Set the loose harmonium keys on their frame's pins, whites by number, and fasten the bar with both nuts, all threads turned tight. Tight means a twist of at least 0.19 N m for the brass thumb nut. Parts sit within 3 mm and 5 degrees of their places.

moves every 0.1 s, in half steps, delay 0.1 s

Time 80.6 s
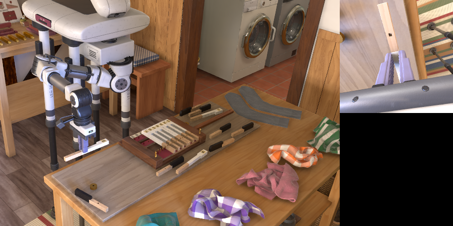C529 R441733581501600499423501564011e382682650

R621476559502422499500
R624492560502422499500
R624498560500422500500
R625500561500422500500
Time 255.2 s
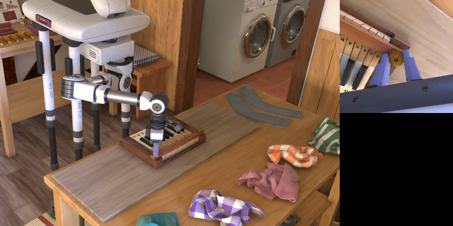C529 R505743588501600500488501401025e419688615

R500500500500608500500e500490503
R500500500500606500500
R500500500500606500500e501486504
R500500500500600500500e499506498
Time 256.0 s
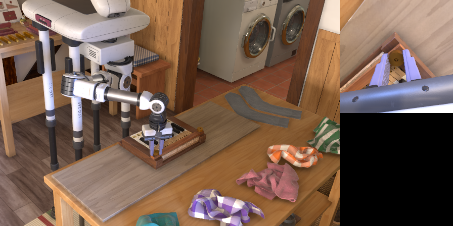C529 R505743588501600500404501472025e419686616

R499500498500548500500
R499500498500588500500e501488504
R499500498500568500500
R500500500500528500500
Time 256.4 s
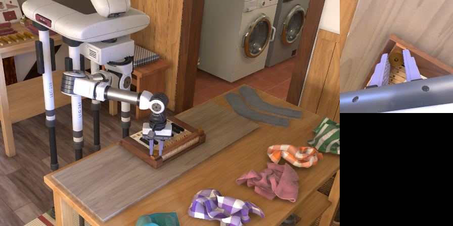C529 R505743588501600500400501508026e419684616

hold
hold
R500500500500504500510
R500500500500504500509
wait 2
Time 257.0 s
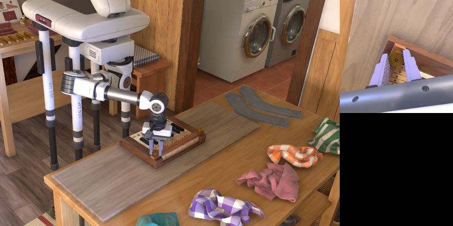C529 R505743588501600500401501513026e419684616

hold
hold
hold
hold
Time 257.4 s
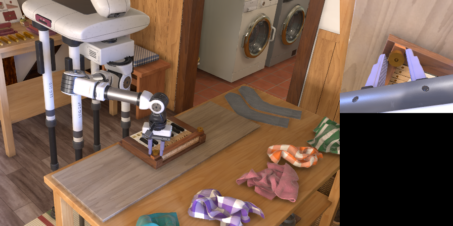C529 R505743588501600500401501514035e419684616

R500486500
R500470500500498500500
R504440505500494500500e507482505
R512416516500484500540
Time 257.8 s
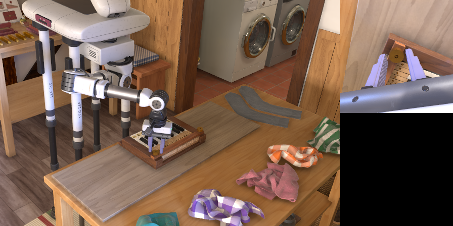C529 R506736588501600500401501512035e419682617

R530402538500458500540
R547398559500432500540
R564398577498410501540
R571400586500400500540
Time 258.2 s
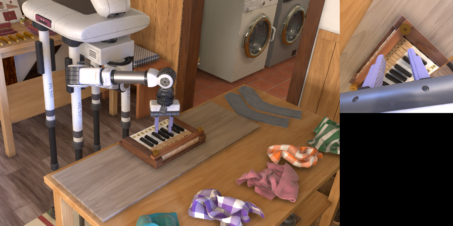C529 R513717597501600500403501476049e424676617

R566412583500404500540
R556428570500418500540
R537456547500446500500
R520482525501472502500
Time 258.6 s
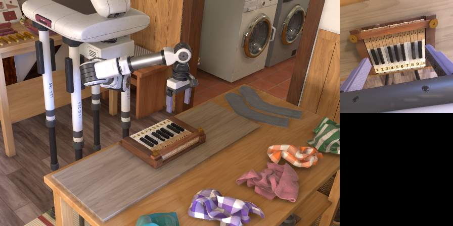C529 R526699614501600500440501420110e441671615

R507498509
R501502502502498499500
hold
hold
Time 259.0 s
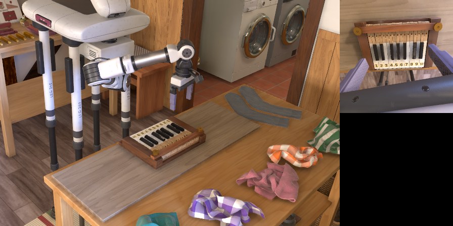C529 R527699616501600501444501417110e442671615

R502500499
hold
R500500500
hold
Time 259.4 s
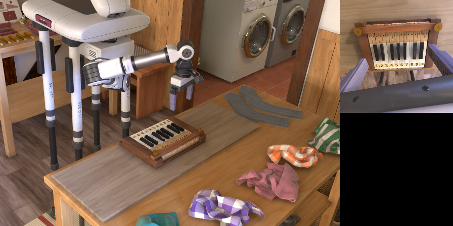C529 R527699615501600501444501417110e442671615

hold
hold
hold
hold
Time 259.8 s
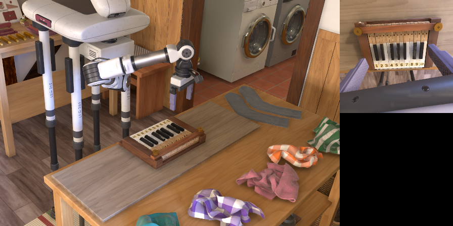C529 R527699616501600501444501417110e442671615

hold
hold
hold
hold
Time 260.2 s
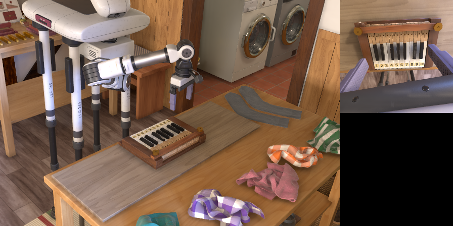C529 R527699616501600501444501417110e442671615

done
